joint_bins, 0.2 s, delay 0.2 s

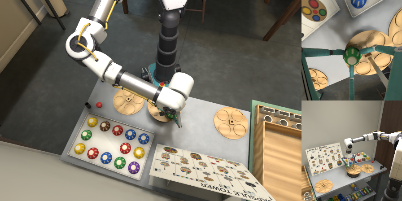R joints 70 43 -84 92 -106 83 51, 514 -158 75, 0 0 -100, -100 3 0, 49, tips 0 -29 169, 27 16 170, -27 16 170. Torso joints 419. Base. Camera 764 -328 879, -40 10 -91, 27 96 -1

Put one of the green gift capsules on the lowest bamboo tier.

125 129 127 128 126 125 128 49 128 128 128 128 128 128 128 128 128 128 128 128 128
